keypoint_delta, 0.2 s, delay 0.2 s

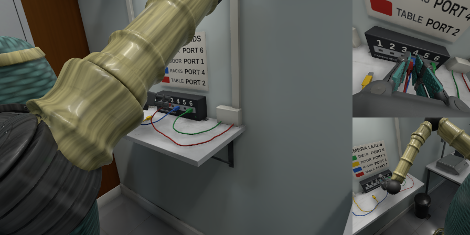R -85 302 982, 63 42 65, 71 0 -70, 15. Camera 400, -4 36 93, 99 11 0

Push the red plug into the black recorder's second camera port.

R465510543504499494484499516
